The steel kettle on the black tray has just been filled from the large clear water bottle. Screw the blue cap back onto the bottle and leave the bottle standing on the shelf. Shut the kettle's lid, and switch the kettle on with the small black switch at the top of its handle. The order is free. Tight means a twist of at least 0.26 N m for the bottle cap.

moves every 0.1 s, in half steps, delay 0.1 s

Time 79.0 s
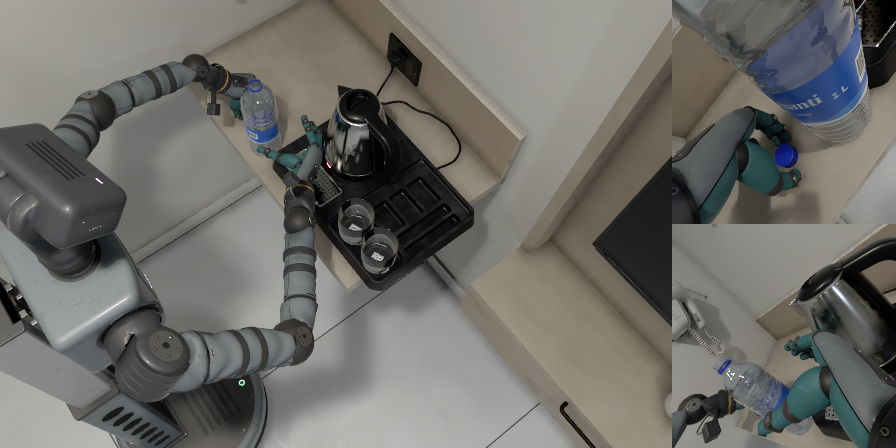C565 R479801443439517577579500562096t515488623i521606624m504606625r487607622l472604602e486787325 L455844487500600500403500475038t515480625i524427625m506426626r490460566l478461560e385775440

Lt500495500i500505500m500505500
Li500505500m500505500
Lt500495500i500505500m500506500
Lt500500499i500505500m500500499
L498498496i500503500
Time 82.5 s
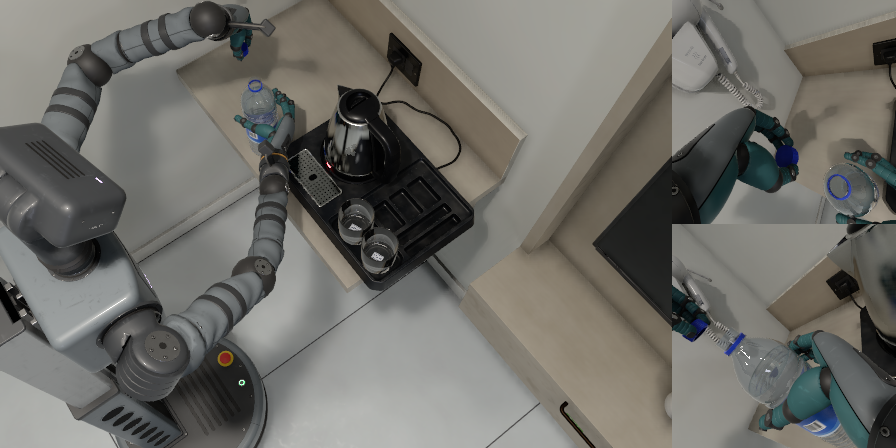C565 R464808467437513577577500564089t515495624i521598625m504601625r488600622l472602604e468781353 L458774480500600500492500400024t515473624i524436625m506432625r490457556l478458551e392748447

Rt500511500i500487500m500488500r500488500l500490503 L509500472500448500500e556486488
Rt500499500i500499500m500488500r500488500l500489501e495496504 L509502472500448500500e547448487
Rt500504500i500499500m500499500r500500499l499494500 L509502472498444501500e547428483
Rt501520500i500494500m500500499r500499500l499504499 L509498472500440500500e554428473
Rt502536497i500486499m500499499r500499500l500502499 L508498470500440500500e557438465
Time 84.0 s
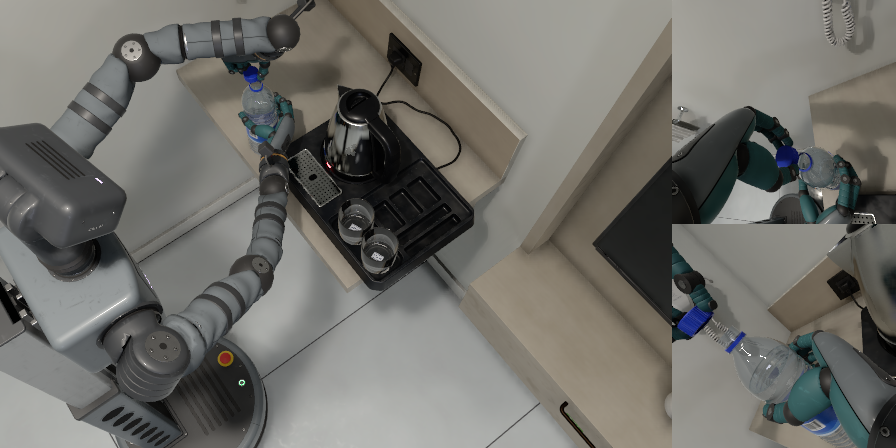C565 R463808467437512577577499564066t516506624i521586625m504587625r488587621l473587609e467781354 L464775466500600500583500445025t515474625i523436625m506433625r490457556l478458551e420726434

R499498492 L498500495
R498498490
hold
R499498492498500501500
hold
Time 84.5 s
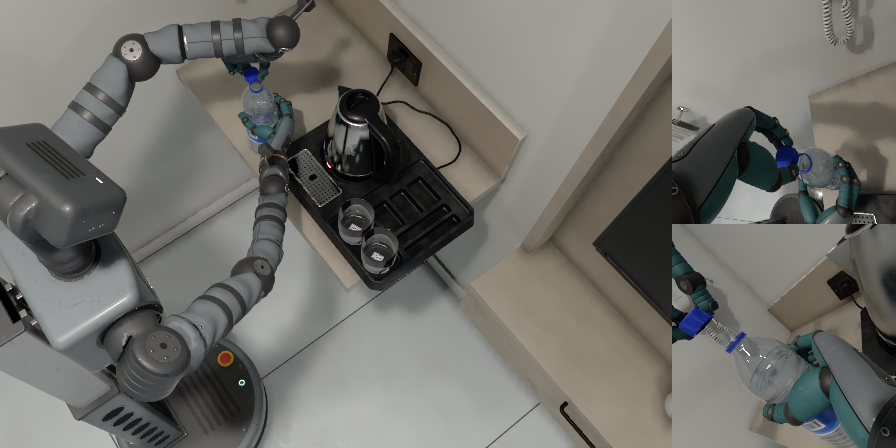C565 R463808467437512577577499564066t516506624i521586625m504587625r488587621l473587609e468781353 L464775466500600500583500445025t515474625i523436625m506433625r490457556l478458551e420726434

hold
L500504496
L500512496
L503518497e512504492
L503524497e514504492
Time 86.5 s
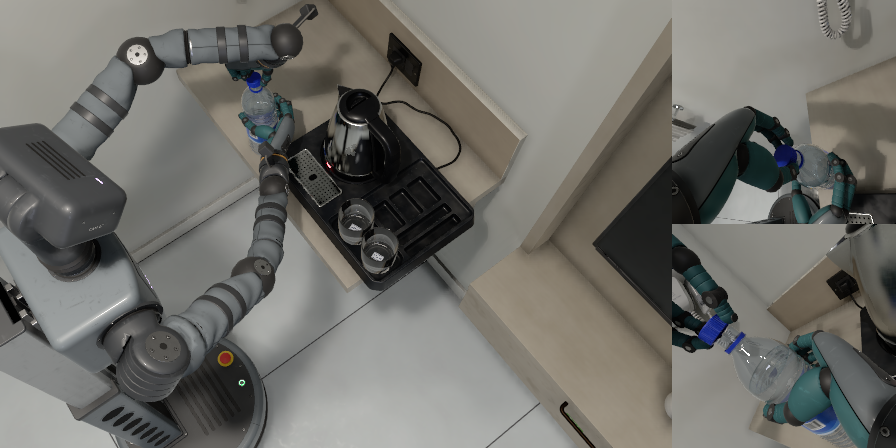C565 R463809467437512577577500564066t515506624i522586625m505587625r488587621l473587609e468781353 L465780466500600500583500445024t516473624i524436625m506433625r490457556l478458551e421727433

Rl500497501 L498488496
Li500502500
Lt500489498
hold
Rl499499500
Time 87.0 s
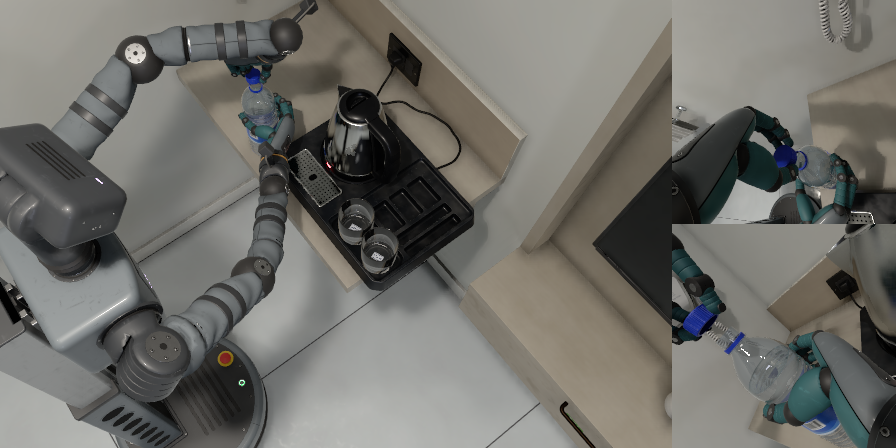C565 R463809467437512577577500564066t515506624i522586625m505587625r488587621l473587609e468781353 L465777466500600500583500444024t515474625i524436625m506433625r490457556l478458551e421726433

L498502496
L499508498
Rl500497501 L500516500
L499520498
L498520496
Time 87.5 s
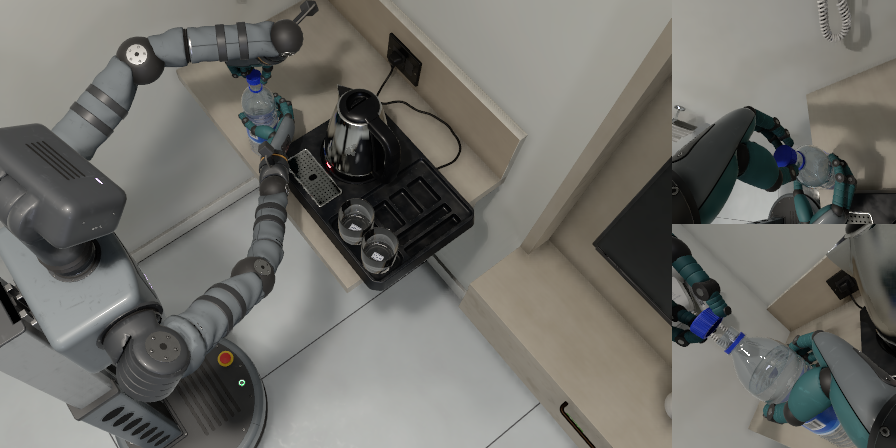C565 R463809467437512577577500564066t515506624i522586625m505587625r488587621l472587609e468781353 L465779467500600500583500444024t515474625i524436625m506433625r490457556l478458551e422727433

Rt501536494m499491499l500499500 L498516496
L498514496
L498514496t501486496
L499512498t501484496i499502500
Lt501483495i499503499
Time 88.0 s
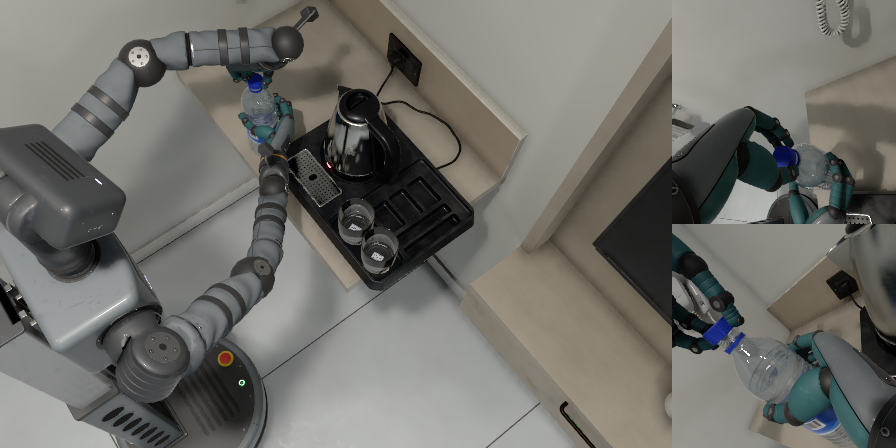C565 R463809467437512577577500564066t515506624i522586625m504587625r488587621l473587609e468781353 L465782467500600500583500445024t515474625i524437625m506434623r490457556l478458551e422729433

hold
L498508496t500484496
hold
L498504496
L498498496
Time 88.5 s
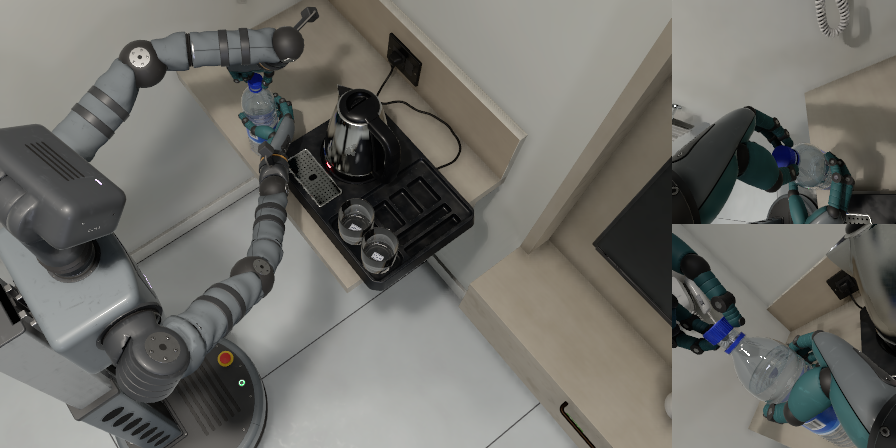C565 R463809467437512577577500564066t515506624i522586625m504587625r488587621l473587609e468781353 L465783467500600500583501445023t515474625i524437625m505434623r490457556l478458551e422729433

L498486496
L498476496
L498474496t500486496m500509498
L498478496t500490497i500502499m500507498
L498486496
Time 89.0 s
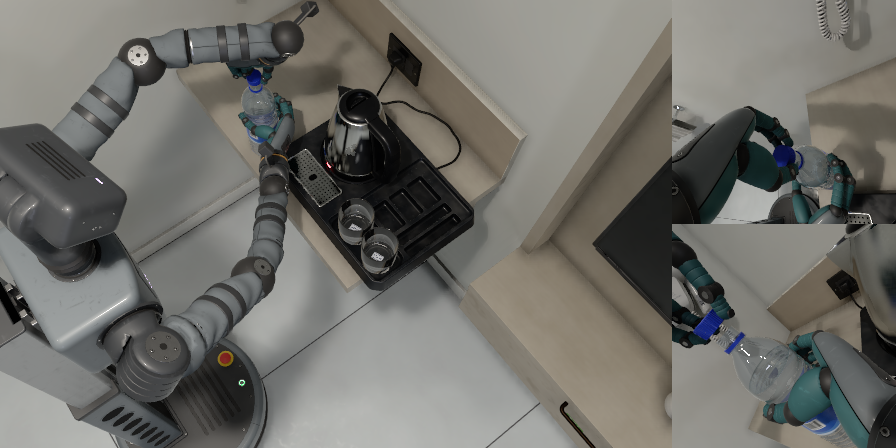C565 R463809467437512576577500564066t515506624i522586625m504587625r488587621l473587609e468781353 L465779467500600500583500445024t515473625i524436625m506432625r490457556l478458551e422728433

Lm500508498
Lt500490498
L498500495
hold
hold
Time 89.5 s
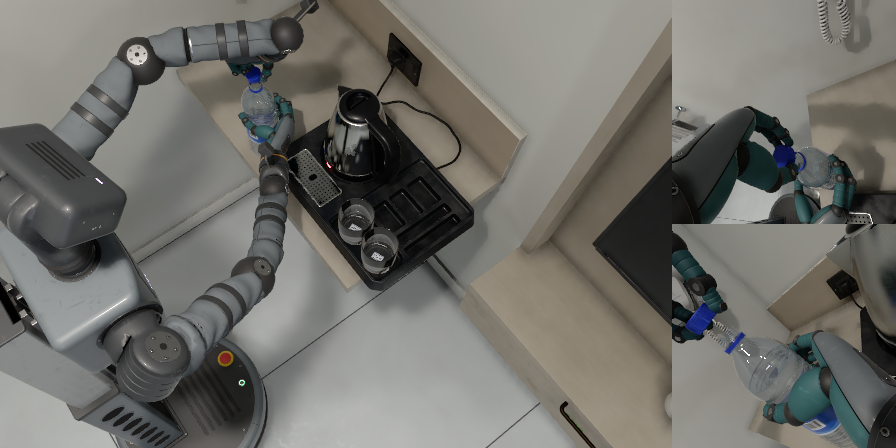C565 R463809467437512576577500564066t515506624i522586625m504587625r488587621l473587609e468781353 L465777467500600500583500444024t515473624i524436625m505432625r490457556l478458551e422727433

L498504496
L500510496
L500516496
L500520496
L498520496e507508497
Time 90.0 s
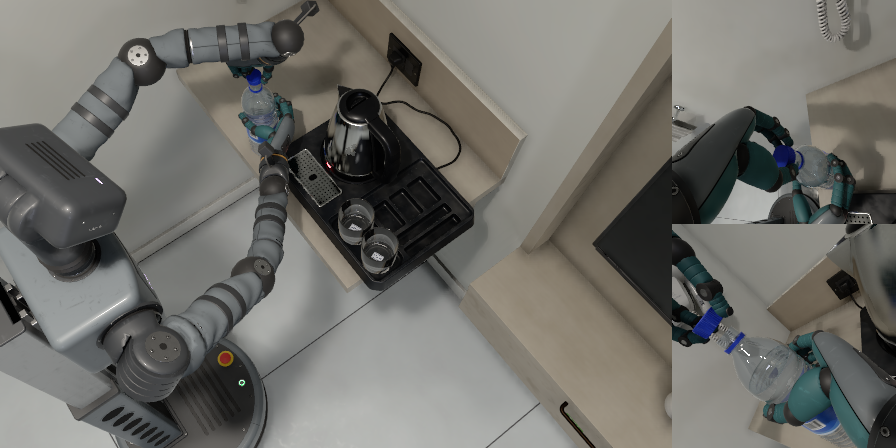C565 R463809467437512576577500564066t515506624i522586625m504587625r488587621l473587609e468781353 L465779467500600500583500444024t515473624i524436625m505432625r490457556l478458551e422728433

Ri498481499m500491500l500497501 L498518495
L498514495
L498516496t500488497m500508497
Rt502535494l500499500 Lt500486497i499503500
Lt500487497i499504500m500508498
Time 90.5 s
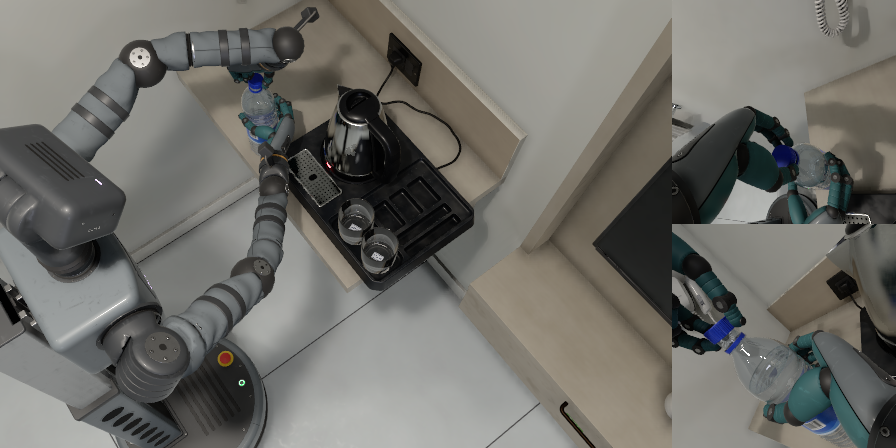C565 R463809467437512577577499564066t515506624i521586625m504587626r488587621l473587609e468781353 L465783467500600500583500444022t515472624i524436625m505434624r490457556l478458551e422729433

Li499505499m500507498
L498502495
hold
hold
L499498494
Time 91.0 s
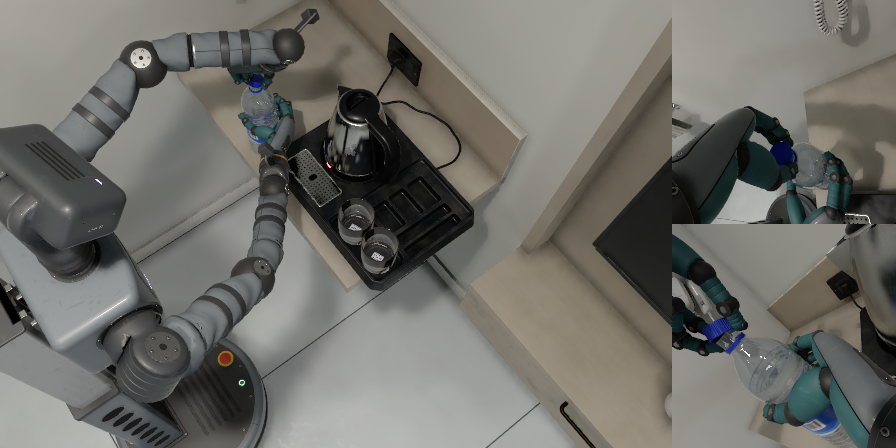C565 R463809467437512577577499564066t515506624i521586625m504587626r488587621l473587609e468781353 L465784467500600500583500445020t516471624i524437625m505435624r490457556l478458551e422730433

L499492494
L498482495
L498470495
L498470495
L500478496t501493498i499504500m501504500
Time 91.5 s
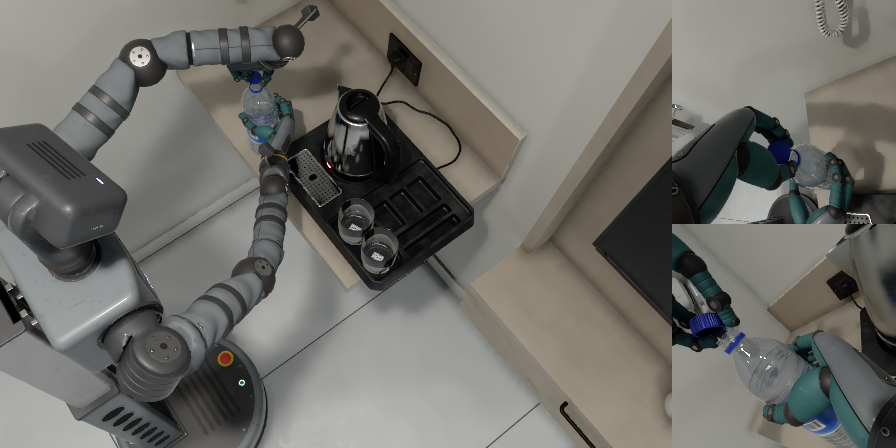C565 R464809467437512577577499564066t515505624i521586625m504587626r488587621l473587609e468781353 L465782467500600500583500444017t516469624i524437625m505435624r490457556l478458551e422728433

L498488496t501495499i500504500
Lt499506503i501498501m501497503r500502510l501503509
Rl500498501 Lt499505503i501501501m500501502
Lt499504503i501501501m500502502
Lt500498501m500504501
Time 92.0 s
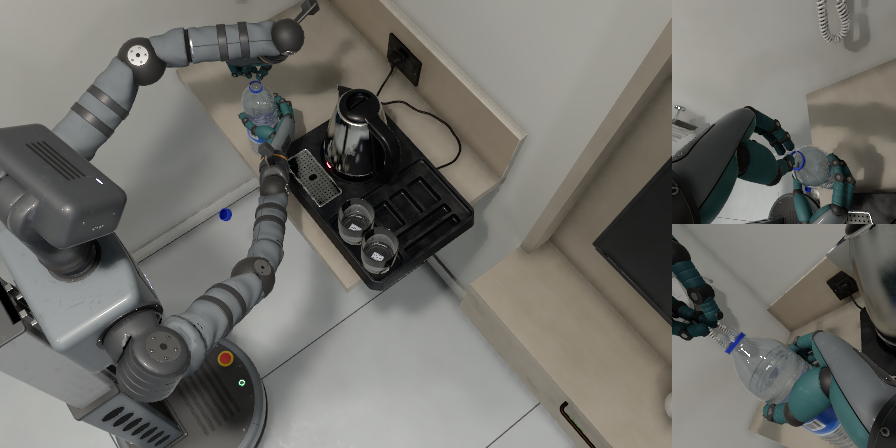C565 R464809467437512577577499564066t515506624i521586626m504587626r488587621l473587609e468781353 L465778466500600500583500444007t515462623i524441625m507440625r490460563l479461557e422727433

Lt500496500i500505500m500505500
R498496495500500500500t501536494l500499500 Lt500495500i500505500m500506500
Lt500496500i500505500m500506500
Lt500496499i499502499m500502499
Lt501490496i498504498m499505497r500500498l500499498
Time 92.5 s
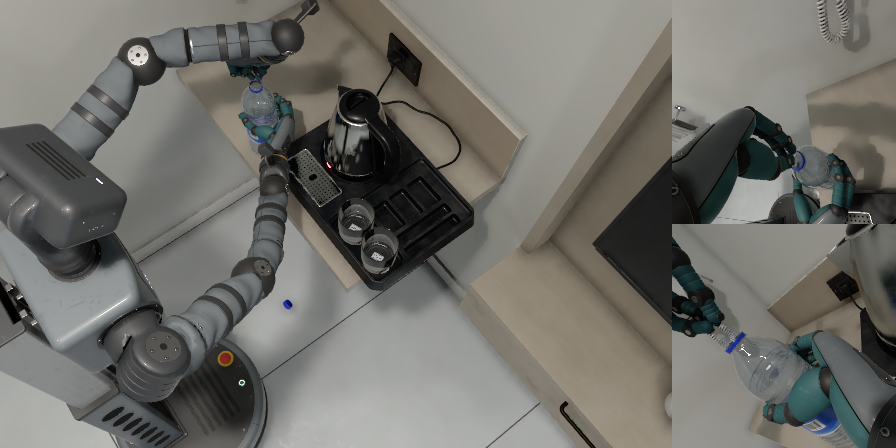C565 R464808467437512577577499564066t515506624i520586625m504587626r488587621l472587609e468781353 L465778467500600500583500444000t515459625i524448625m506448626r490459566l479461560e422727433

Lt501485494i498507497m499507496r500500497l501500497
Lr500500498l501500498
L494496496500502500500t501492497i499503499m500502498r500500499
L487492495500506500500t500509501i501490501m501488501r500500501l500500501
L475484494502514499500t501522502i501479502m500479501r500500502e471476513
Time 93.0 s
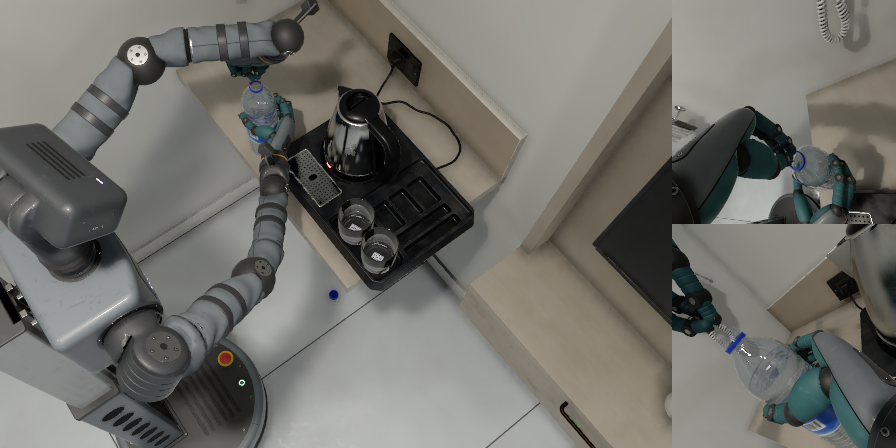C565 R464808467437512577577499564066t515506624i520586625m504587626r488587621l472587609e468781353 L465778467500600500583500444000t515456623i524449625m506449625r490459563l479461557e422727433

L464478492500522500500t501526502i501477501m500476501l500500502e449468519
L448482493500530500500t500524500i499484500m500482500r500500502e431472527
R498498495 L438490493500536500500i499488499m500489500l500500501e415480530
L429500495500542500500e406492530
L428514496500544500500e400504526
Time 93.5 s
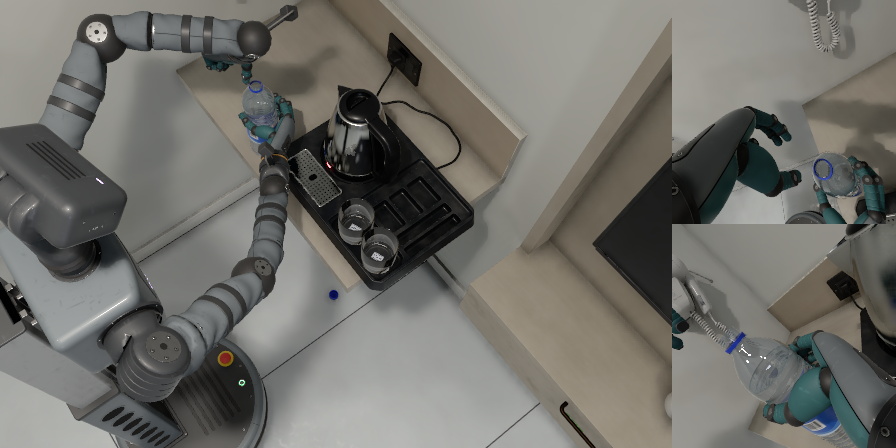C565 R464808467437512577577499564066t515506624i520586625m504587626r488587621l472587609e468781353 L454774466500600501567500426045t515484625i524424626m506422625r490460566l479461559e404719440

L426524496498546501500
L426532496499548503500t500501500
L429544493501546502500
L432554491500542500500
L436568490500540500500
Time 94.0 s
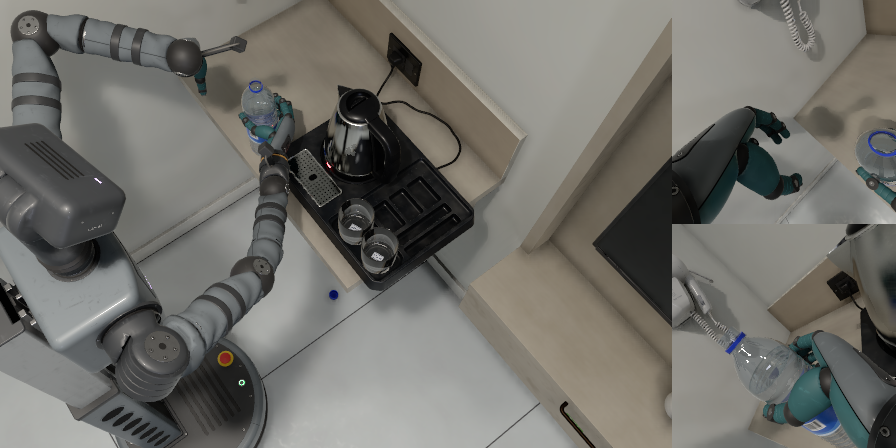C565 R463808467437512577577499564066t515506624i520586625m504587626r488587621l472587609e468781353 L433782465500600500528500404052t515487624i524419626m506420626r490460566l479461560e373725445

L441582485500540500500e406580481
L445582485500536500500
L450572487501530502500
L462554489501524502500
L474536492500516500500
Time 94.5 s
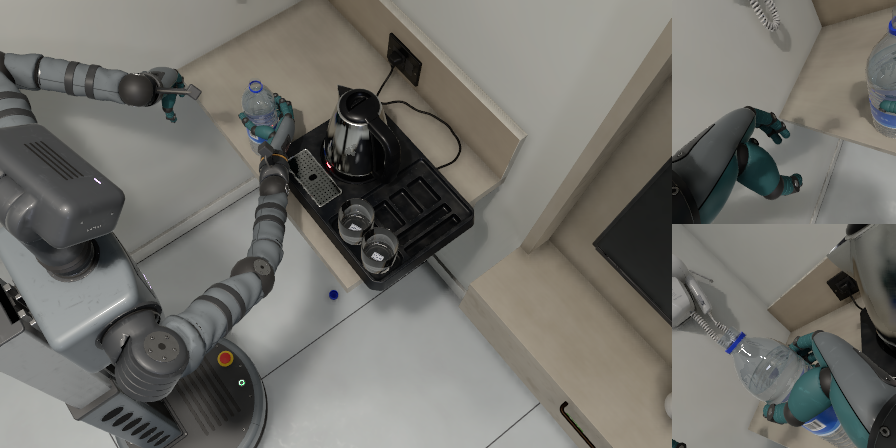C565 R463808467437512577577499564066t515506624i520586625m504587626r488587621l472587609e468781353 L417803463500600500493500400052t515487624i524419626m506420626r490460566l479461560e348744438

L487518495500508500500
L496506495500502500500
hold
Rt500535494i500482498m501491498
L499498498
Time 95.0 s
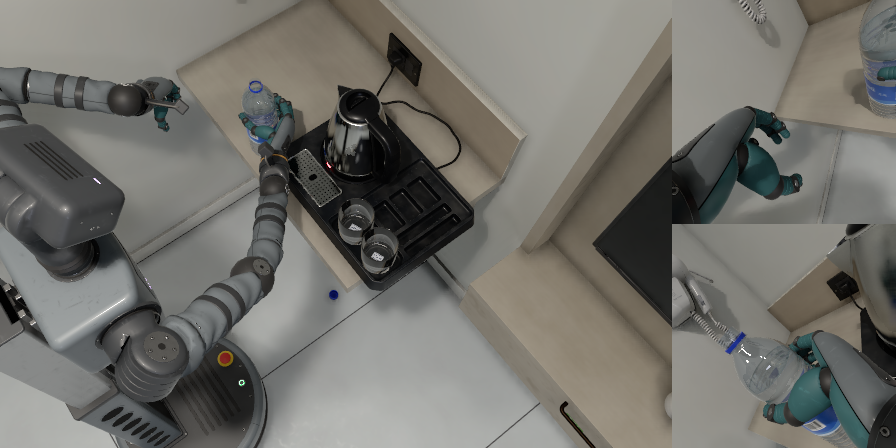C565 R463808467437512577577499564066t515506624i520586625m504587626r488587621l472587609e468781353 L414808462500600500485500401052t515487624i524419626m506420626r490460566l479461560e343747435

hold
hold
L500498500
hold
hold
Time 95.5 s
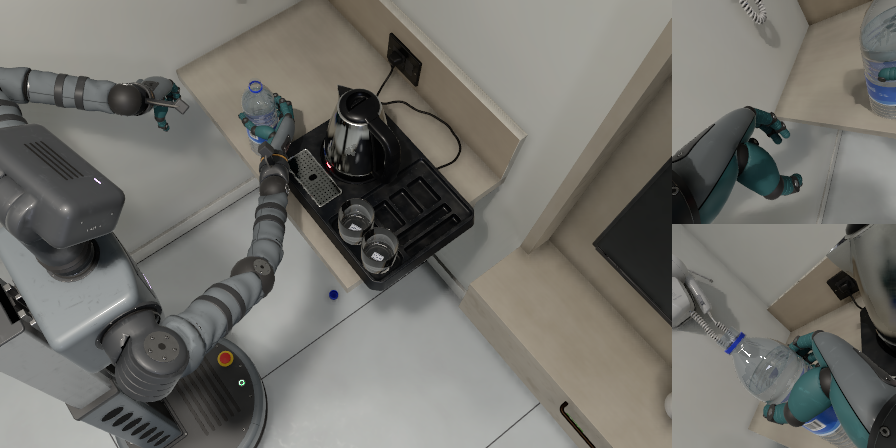C565 R463809467437512577577499564066t515505624i521585625m504587625r488587621l472587609e468781353 L414808462500600500485500401052t515487624i524419626m506420626r490460566l479461560e343747435

Rt500534495m500492499 L501498497
Rt500517500i500492500m500496500r500498500
Rt500499500i500500501m500500501r500501500l500501500
Ri500501500m500501500
Rt500499500i500501500m500502500r500502500l501500500
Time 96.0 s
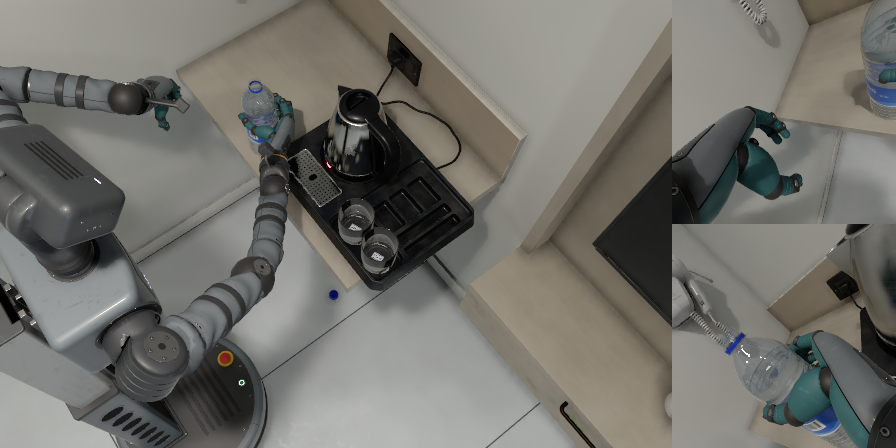C565 R464809467437512577577499564068t515504624i521586626m504587625r488587621l472587609e468781353 L414808463500600500485500401052t515487624i524419626m506420626r490460566l479461560e343747435

Rt500499500i500502500m500502500r500502500l500502500
Rt500499500i500503500m500503500r500503500l500503499
Rt500494500i500509500m500508500r500508500l499508497
Rt500489500i500513500m500513500r500510500l500511495
Rt500491500i500508501r500509500
Ri500505500m500506500r500507500l500505498
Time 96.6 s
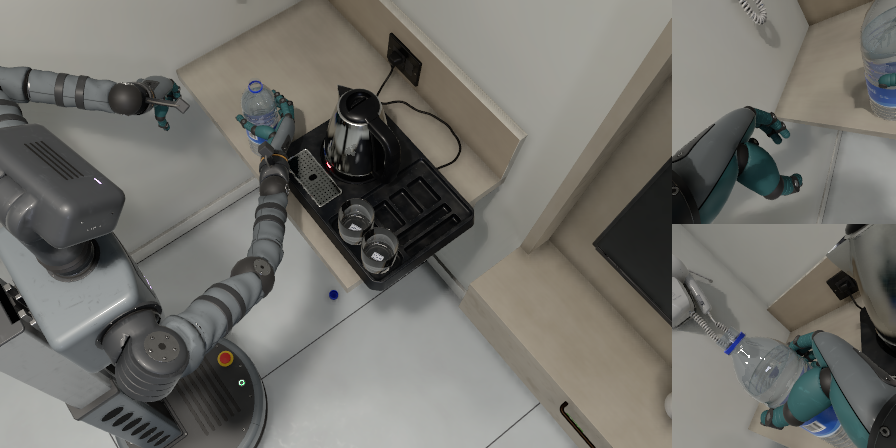C565 R463809467437512577577499564086t515495624i521597626m504597626r488596622l472596607e468781353 L414808463500600500485500401052t515487624i524419626m506420626r490460566l479461560e343747435

hold
Ri500502499m500501499r500503500l500502499
R502496490t500497499i500505498m500504499r500504500l500504498
R506496484i500504499m500504500r500504500
R515494476
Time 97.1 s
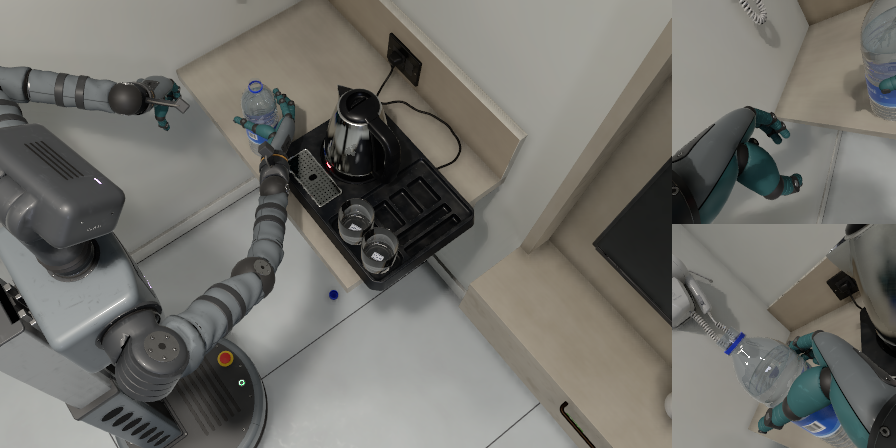C565 R464808467437512577577499564096t515491624i521602625m504603625r487603622l472601604e469781352 L414808463500600500485500401052t515487624i524419626m506420626r490460566l479461560e343747435

R524492465
R532492455
R537490446
R538488439499500503500 L502498495500502500500
R536484433498500505500 L505500491500506500500
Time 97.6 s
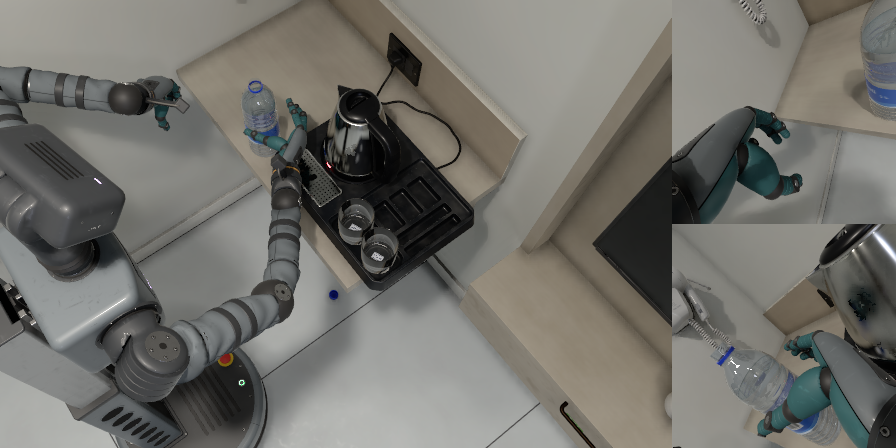C565 R471807457437512577577499563096t515488623i521606624m504607626r487607622l472605602e478785341 L414808463500600500485500401052t515487624i524419626m506420626r490460566l479461560e343747435

R529478423497500508500 L511502486502514499500
R525472414496500511500 L518502481502520499500
R521468407493502514500 L525504473502526499500
R519466401492502517500 L530504469502532499500
R517466398492500517500 L532506468502536499500
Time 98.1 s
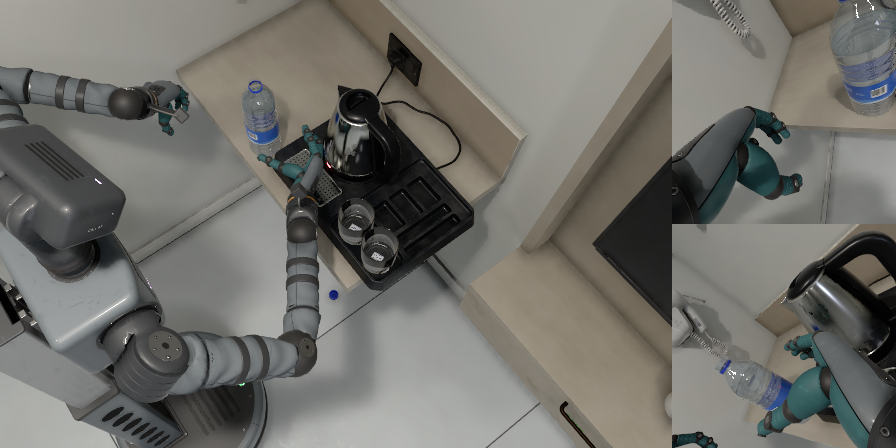C565 R480801435438511577578509562096t515488623i521606624m504607626r487607622l472605602e488787317 L418809459501600501470501405052t515487624i524419626m506420626r490460566l479461560e344747435

R516468400490500518500 L533506467501536497500
R515470399489502520500 L533504467501534497500
R515474397488502523500 L533504467502534499500
R513480413491500519500 L527504472502530499500
R508488441493500514500 L518502481501520497500
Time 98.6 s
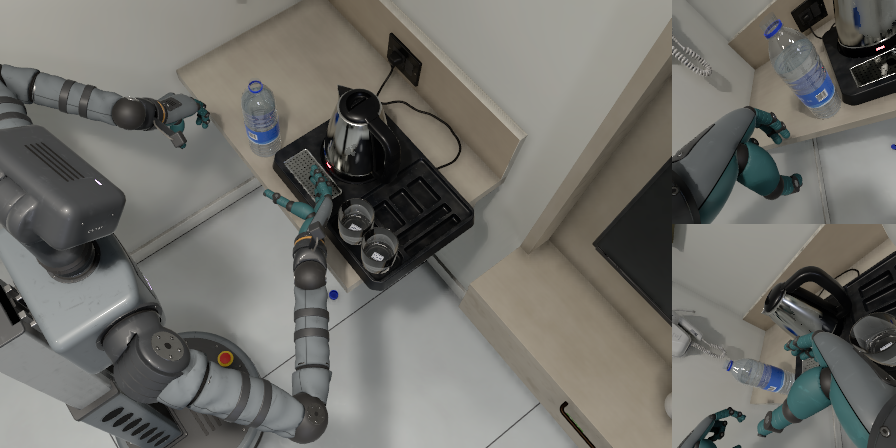C565 R485792407438508578576529558096t515488623i521606624m504607626r487607622l472605602e493779289 L428810450502600502440503420052t515487624i524419626m506420626r490460566l479461560e346746437

R505492458496500511500 L511502486499514498500
R502492462496500511500 L510502489500512500500
R504492461495502509500e502460475 L512500488502512499500
R505492454494502511500e490478463 L513502485502514499500
R508490435491502515500 L519504478501522497500
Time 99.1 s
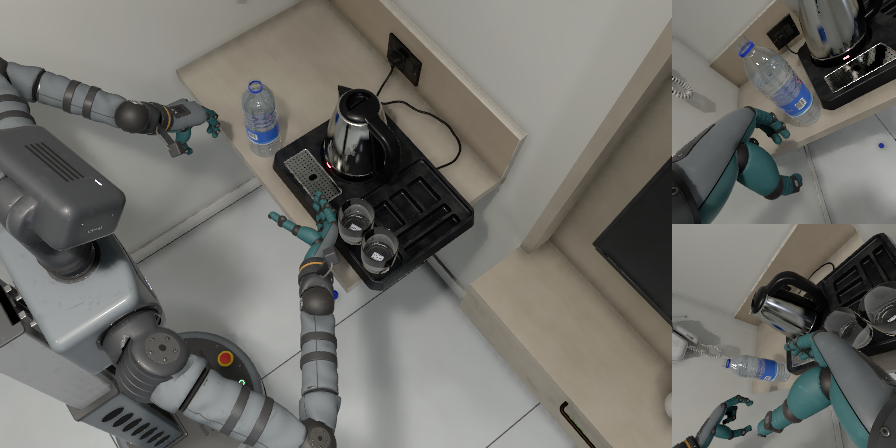C565 R488790395438505578573540555096t515488623i521606624m504607626r487607622l472605602e496764278 L432811447503600502429503430052t515487624i524419626m506420626r490460566l479461560e348745439

R510484416489502520500 L523504474501528497500
R512482405488502523500 L525502473502528499500
R514482399488502523500 L526502475502526499500
R514484406488500523500 L520504482500520500500
R511486418489500520500 L512502488500512500500
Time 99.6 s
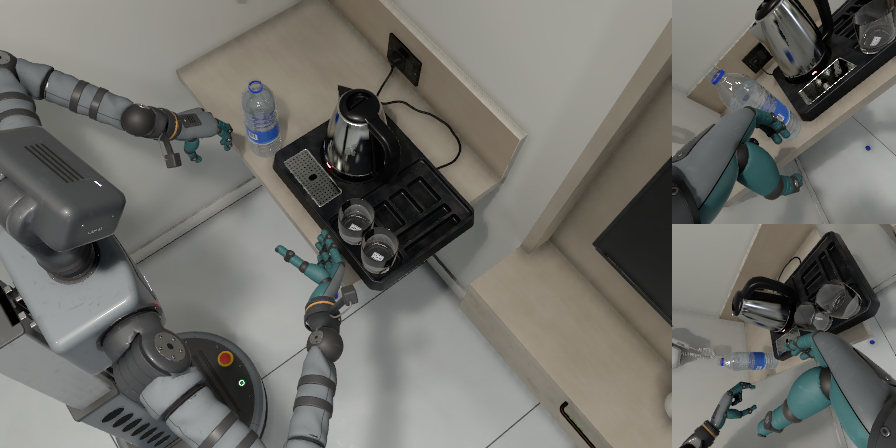C565 R492786371440502580565559547096t515488623i521606624m504607626r487607622l472605602e485755259 L439812440504600503413505450052t515487624i524419626m506420626r490460566l479461560e353744441

R508488441493502514500 L504500494499506498500
R505492463498500510500
R502496479 L497500499500500500500
hold
hold
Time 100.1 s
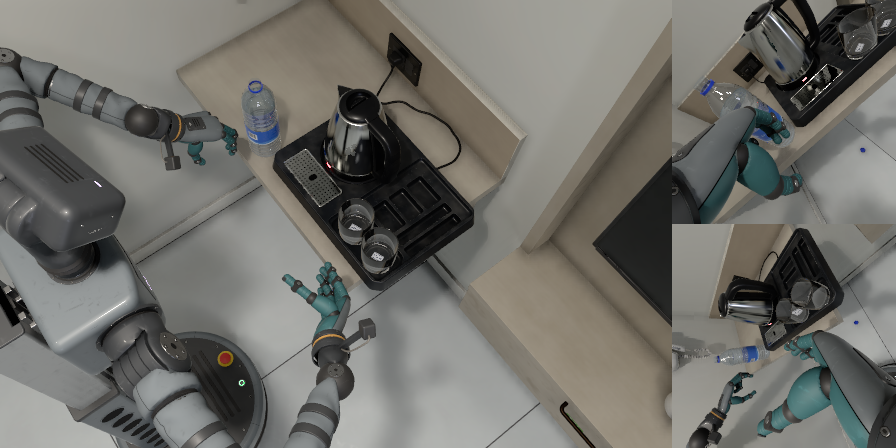C565 R494784357441500580558569543096t515488623i521606624m504607626r487607622l472605602e479742253 L441813439505600502411505456052t515487624i524419626m506420626r490460566l479461560e354744442

hold
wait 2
R497500499 L497500499
R496500502
hold
L497500499
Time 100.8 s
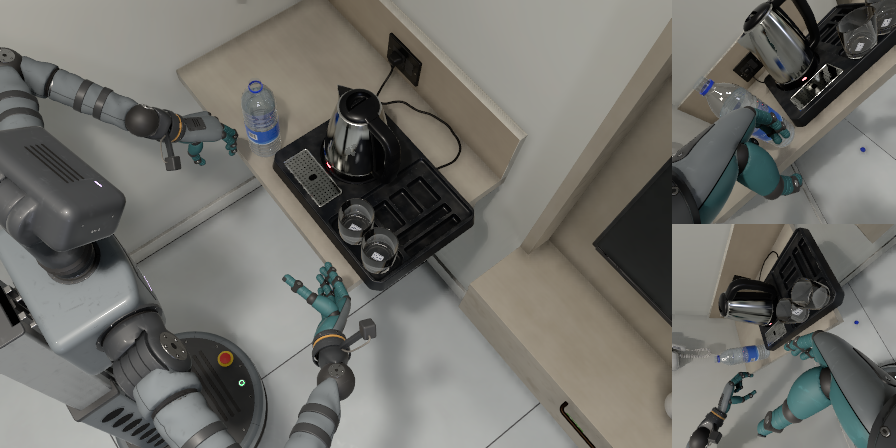C565 R494784357440500580558569543096t515488623i521606624m504607626r487607622l472605602e479742253 L441813438505600502411505456052t515487624i524419626m506420626r490460566l479461560e354744442

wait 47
R499500498
R499504498 L497504499e501506502
R497510499 L497510499e501512502
R497516499e500518500 L497516499e500520500
R497522499e500522500 L500520500e500526500
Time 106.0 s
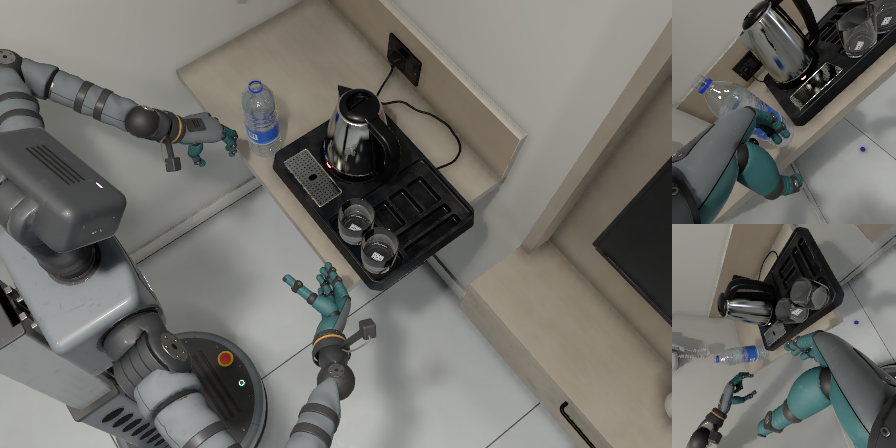C565 R494785357440500580558569543096t515488623i521606624m504607626r487607622l472605602e480743253 L440814438505600502411505456052t515487624i524419626m506420626r490460566l479461560e354745441

R497528499e500530500 L499528498e503530501
R499532498e500536500 L497534499e503534501
R498538496e500542500 L499538498e500540500
R497544497e500546500 L499544498e503546501
R497550499e501550502 L497550499e503548501
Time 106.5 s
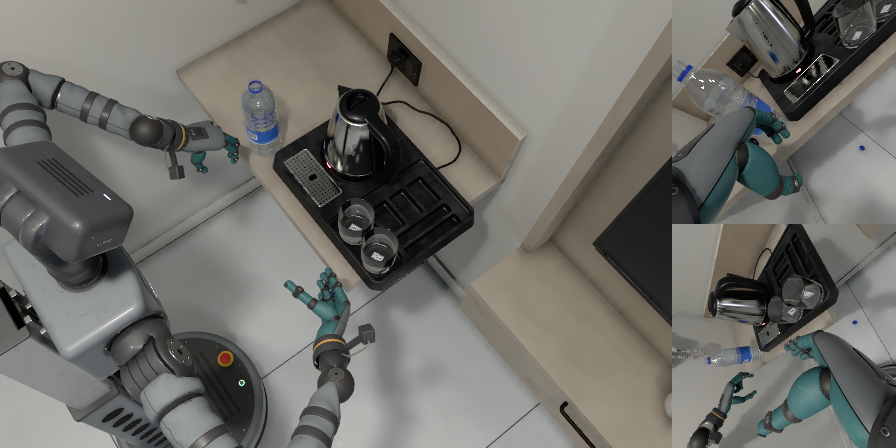C565 R494792357440500580558569543096t515488623i521606624m504607626r487607622l472605602e480752253 L440822439505600502411505456052t515487624i524419626m506420626r490460566l479461560e354754441

R497556499e503554501 L498554501e505546502
R499554498e503552501 L500552500e505544502
R499544498e501544502 L499544498e503542501
R497538499e500540500 L497540499e501540502
R497538497e500542500 L497540499e501538502
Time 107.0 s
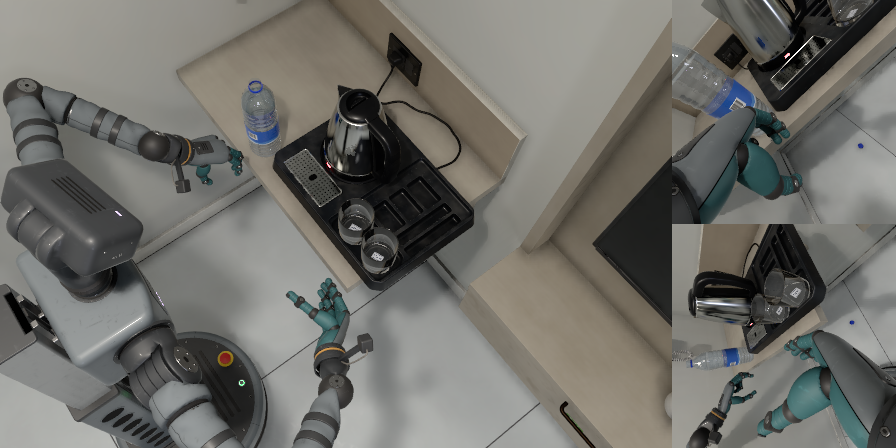C565 R494808357440499580558569543096t515488623i521606624m504607626r487607622l472605602e480766253 L441837438505600502410505456052t515487624i524419626m506420626r490460566l479461560e354767442

R497542497e500544500 L497540499e501542502
R497542499e500544500 L499540498e500542500
R499542498e500544500 L497544499e503542501
R499542498e500544500 L498544501e503542501
R497540499e500544500 L500540500e501542502
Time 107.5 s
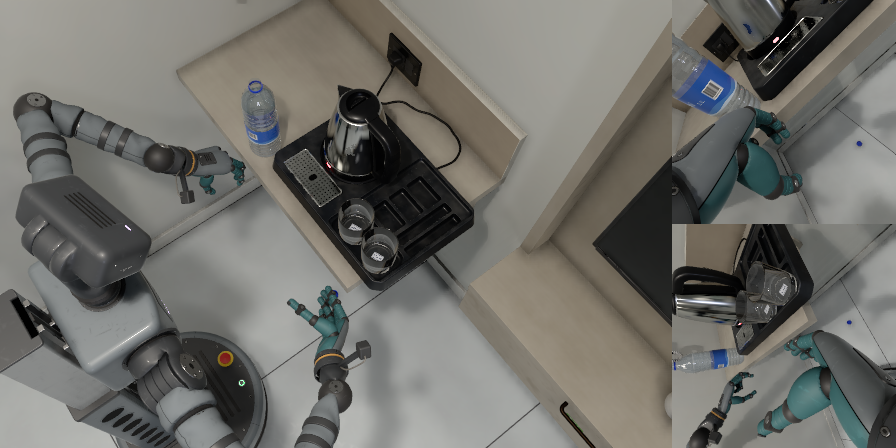C565 R494820357440500580558569543096t515488623i521606624m504607626r487607622l472605602e480777253 L440849438505600502411505456052t515487624i524419626m506420626r490460566l479461560e354779442

R497542499e500544500 L499540498e501542502
R499544498e500544500 L497544499e503542501
R499542498e500544500 L497542499e501542502
R497542499e500544500 L499542498e503542501
R497540499e500542500 L499540498e500542500
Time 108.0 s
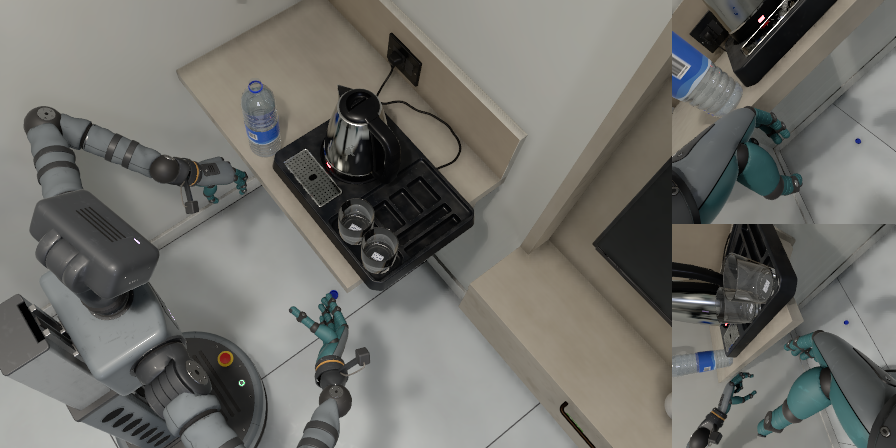C565 R494832357440500580558569543096t515488623i521606624m504607626r487607622l472605602e480789253 L440861439505600502411505456052t515487624i524419626m506420626r490460566l479461560e354791442

R497538499e500542500 L498538501e500542500
R499540498e500542500 L498540501e500542500
R499540498e500542500 L499540498e503540501
R499542498e500544500 L499542498e503540501
R497544499e500544500 L499542498e503542501
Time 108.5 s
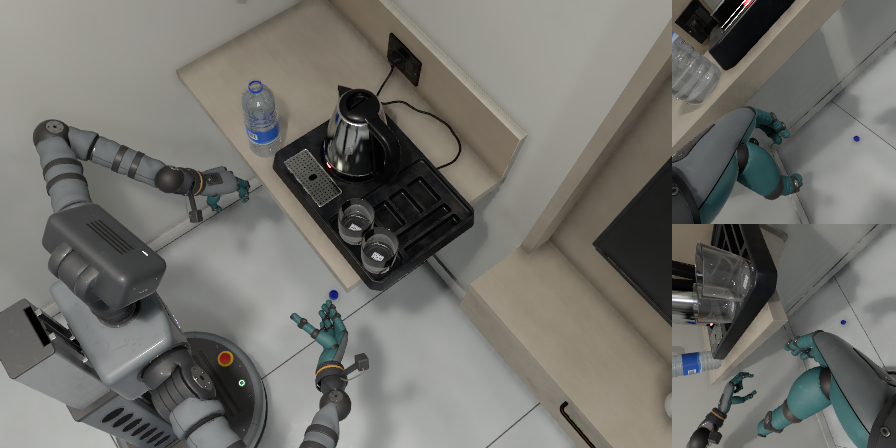C565 R494843357440500580558569543096t515488623i521606624m504607626r487607622l472605602e480801253 L440873438505600502411505456052t515487624i524419626m506420626r490460566l479461560e354803442

R497540499e500542500 L497540499e500540500
R497540499e500542500 L498540501e500540500
R499542498e500542500 L500540500e503540501
R499538498e500540500 L499538498e503538501
R497536499e500540500 L497538499e500538500
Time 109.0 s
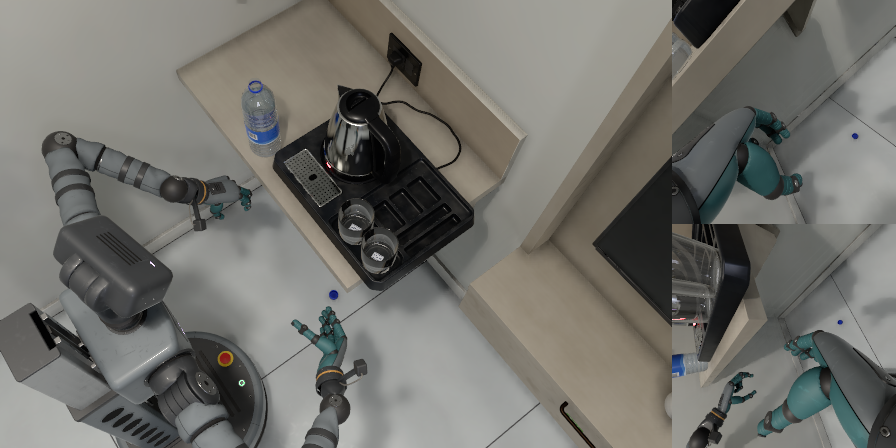C565 R494855357440500580558569543096t515488623i521606624m504607626r487607622l472605602e480813253 L441884439505600502411505456052t515487624i524419626m506420626r490460566l479461560e354814442

R497538499e500540500 L497538499e500540500
R499538498e500540500 L500536500e500540500
R499538498e500540500 L500538500e503540501
R499538498e500540500 L498540501e503540501
R499540498e500542500 L497540499e503538501
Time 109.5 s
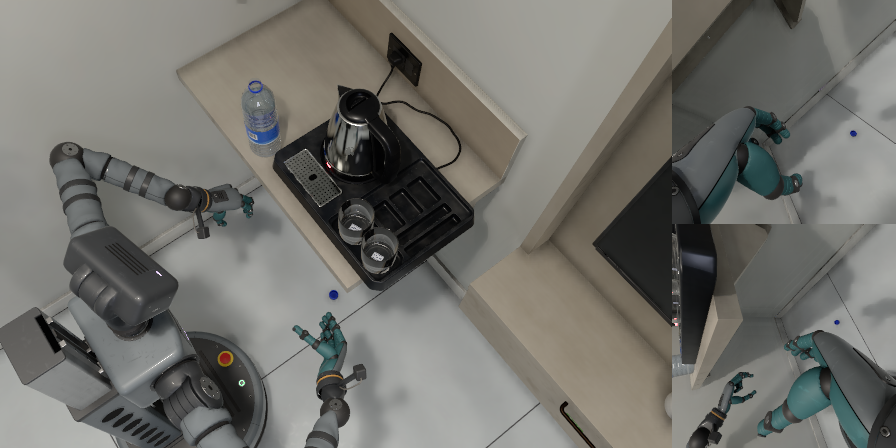C565 R494866357440500580558569543096t515488623i521606624m504607626r487607622l472605602e480824253 L441895439505600502411505456052t515487624i524419626m506420626r490460566l479461560e354825442

R497540499e500542500 L499540498e503540501
R497540499e500542500 L499540498e503542501
R499540498e500542500 L497540499e500542500
R499536498e500540500 L500536500e500542500
R499530498e497536499 L500530500e497540499
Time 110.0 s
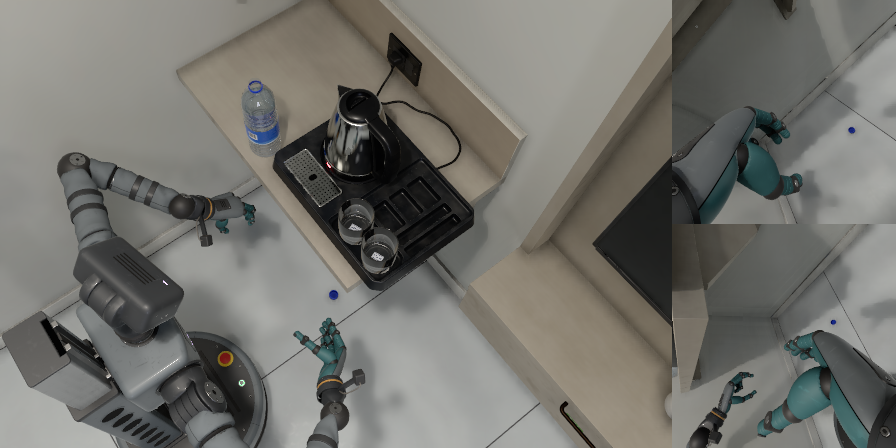C565 R494877357440500580558569543096t515488623i521606624m504607626r487607622l472605602e480835253 L440907438505600502411505456052t515487624i524419626m506420626r490460566l479461560e354837442

R497524499e499530498 L497524499e497530499
R498518501e500522500 L497518499e500520500
R500512500e500514500 L500512500e503510501
hold
hold
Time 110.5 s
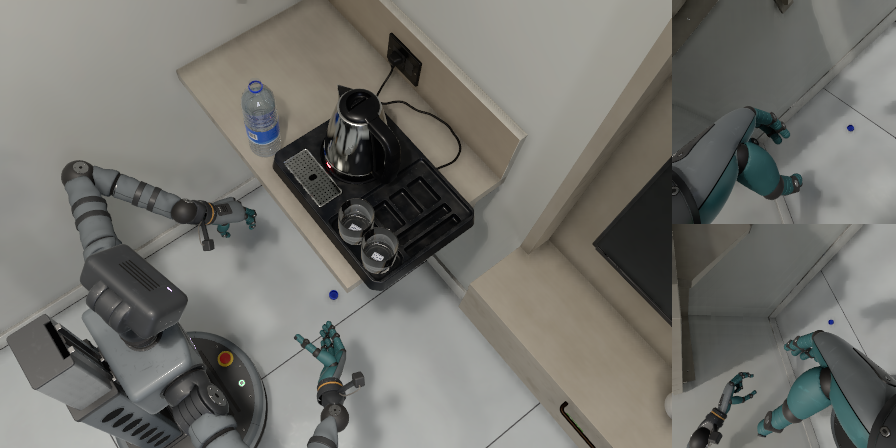C565 R494883357440500580558569543096t515488623i521606624m504607626r487607622l472605602e480842253 L440913439505600502411505456052t515487624i524419626m506420626r490460566l479461560e354844441

L499500498
hold
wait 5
R497502499 L498502501
R497508499e500508500 L498508501e500508500
R499514498e500516500 L499514498e500516500
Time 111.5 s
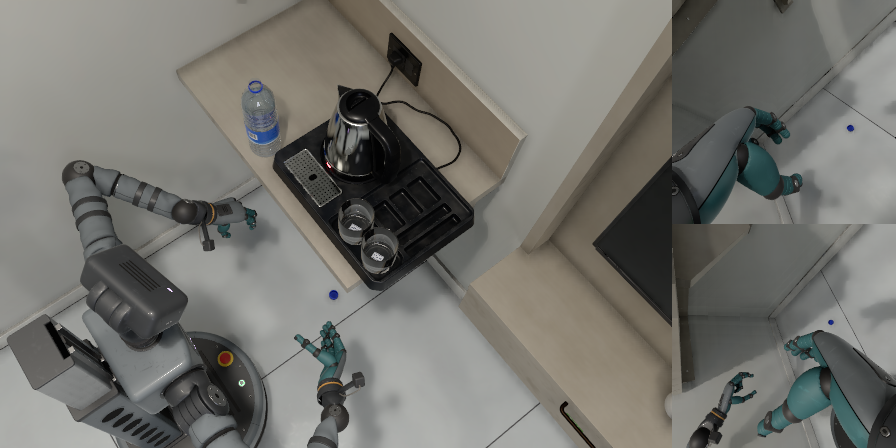C565 R494884357440500580558569543096t515488623i521606624m504607626r487607622l472605602e480842253 L440913439505600502410505456052t515487624i524419626m506420626r490460566l479461560e354844442

R499520498e500524500 L499520498e500524500
R499528498e500530500 L500526500e500528500
R497534499e500536500 L500534500e500534500
R499540498e500542500 L499542498e503540501
R499546498e501546502 L497548499e503544501
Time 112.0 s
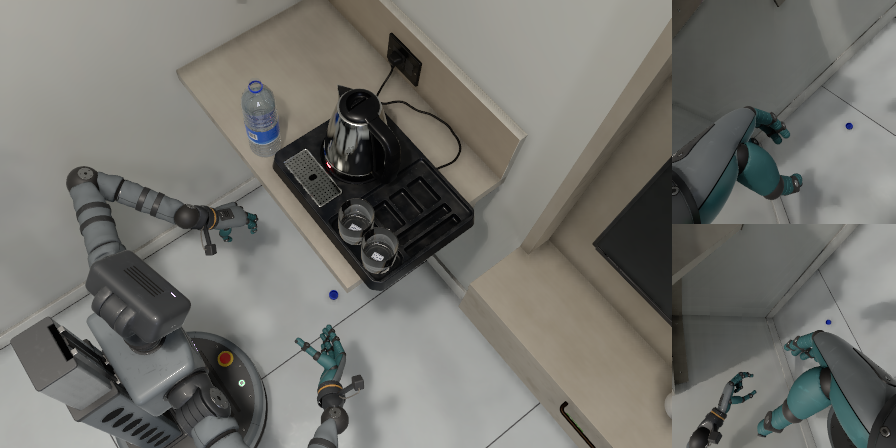C565 R494892357440500580558569543096t515488623i521606624m504607626r487607622l472605602e480849253 L440921438505600502411505456052t515487624i524419626m506420626r490460566l479461560e354851441

R500552500e503550501 L500550500e503544503
R498552501e503550501 L500550500e505544502
R497544499e500544500 L498544501e503542501
R499542498e500542500 L498542501e500542500
R499542498e500542500 L499542498e500542500
